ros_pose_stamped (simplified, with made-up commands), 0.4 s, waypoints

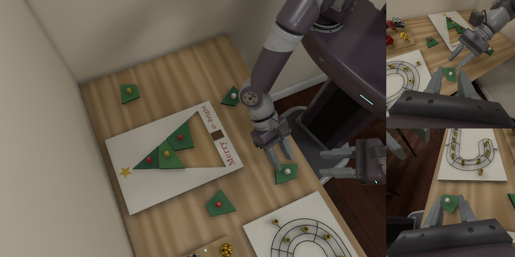R 404 49 76, 1 73 -68, 100 0 1, 37. L 365 130 170, 48 -58 -66, -76 -65 0, 37. Camera 771 122 892, -25 -34 -91, -80 60 0
right_pose: {position: {x: 0.4038, y: 0.0486, z: 0.0760}, orientation: {x: -0.647, y: -0.649, z: -0.285, w: 0.279}}
right_gripper: {position: 0.0373}
left_pose: {position: {x: 0.3652, y: 0.1296, z: 0.1698}, orientation: {x: 0.826, y: -0.383, z: 0.374, w: 0.175}}
left_gripper: {position: 0.0370}

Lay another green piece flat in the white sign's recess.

right_pose: {position: {x: 0.4035, y: 0.0507, z: 0.0734}, orientation: {x: -0.647, y: -0.649, z: -0.286, w: 0.280}}
left_pose: {position: {x: 0.3647, y: 0.1295, z: 0.1700}, orientation: {x: 0.826, y: -0.383, z: 0.374, w: 0.175}}
